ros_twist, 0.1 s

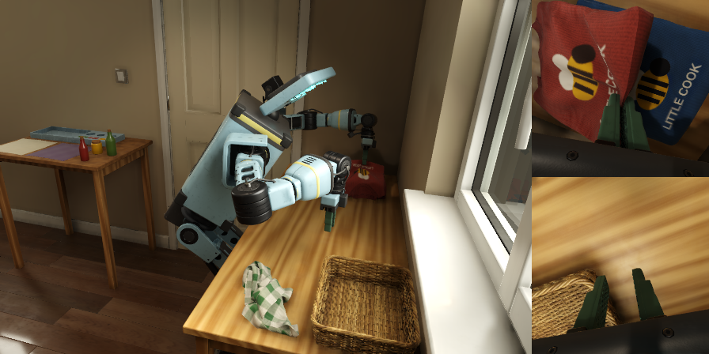R 339 -404 918, 0 -1 -100, 38 92 -1, 29. L 613 324 889, -4 -20 -98, 17 96 -21, 4. Base. Camera 141 -1498 1508, -1 93 -37, 100 2 3

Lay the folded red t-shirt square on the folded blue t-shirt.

right_twist: {linear: {x: 0.000, y: 0.000, z: 0.000}, angular: {x: 0.00, y: 0.00, z: 0.00}}
right_gripper: {position: 0.029}
left_twist: {linear: {x: -0.008, y: 0.031, z: 0.025}, angular: {x: 0.00, y: 0.00, z: 0.08}}
left_gripper: {position: 0.000}
cmd_vel: {linear: {x: 0.000, y: 0.000}, angular: {z: 0.00}}
